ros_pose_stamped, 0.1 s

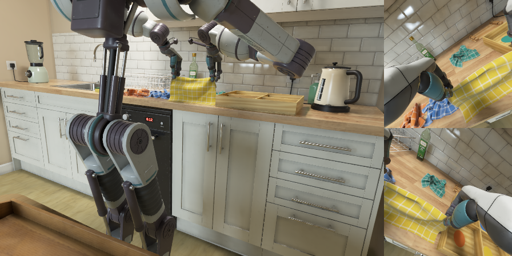R 605 -68 1053, 3 -1 -100, 100 -1 3, 0, tips 20 49 155, 26 66 155, 5 61 154. L 607 175 1055, 4 1 -100, -100 0 -4, 0, tips 22 -50 154, 31 -67 156, 7 -62 155. Base. Camera -654 -606 1128, 86 45 -25, 47 -88 3
right_pose: {position: {x: 0.6052, y: -0.0683, z: 1.0531}, orientation: {x: 0.711, y: 0.703, z: 0.007, w: 0.013}}
right_gripper: {position: 0.0000}
right_thumb: {thumb_x: 0.0203, thumb_y: 0.0492, thumb_z: 0.1545}
right_index: {index_x: 0.0258, index_y: 0.0664, index_z: 0.1555}
right_middle: {middle_x: 0.0046, middle_y: 0.0607, middle_z: 0.1545}
left_pose: {position: {x: 0.6074, y: 0.1752, z: 1.0551}, orientation: {x: -0.707, y: 0.707, z: -0.011, w: 0.016}}
left_gripper: {position: 0.0000}
left_thumb: {thumb_x: 0.0221, thumb_y: -0.0497, thumb_z: 0.1542}
left_index: {index_x: 0.0310, index_y: -0.0670, index_z: 0.1560}
left_middle: {middle_x: 0.0067, middle_y: -0.0618, middle_z: 0.1551}
base: {forward: 0.0000, left: 0.0000, turn_left: 0.000}

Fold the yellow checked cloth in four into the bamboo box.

right_pose: {position: {x: 0.6192, y: -0.0680, z: 1.0401}, orientation: {x: 0.710, y: 0.703, z: 0.026, w: 0.031}}
right_thumb: {thumb_x: 0.0251, thumb_y: 0.0831, thumb_z: 0.1400}
right_index: {index_x: 0.0289, index_y: 0.0437, index_z: 0.1459}
right_middle: {middle_x: 0.0065, middle_y: 0.0511, middle_z: 0.1494}
left_pose: {position: {x: 0.6214, y: 0.1755, z: 1.0422}, orientation: {x: -0.706, y: 0.706, z: -0.029, w: 0.035}}
left_thumb: {thumb_x: 0.0254, thumb_y: -0.0819, thumb_z: 0.1407}
left_index: {index_x: 0.0286, index_y: -0.0448, index_z: 0.1464}
left_middle: {middle_x: 0.0070, middle_y: -0.0523, middle_z: 0.1502}
base: {forward: 0.0000, left: 0.0001, turn_left: 0.000}
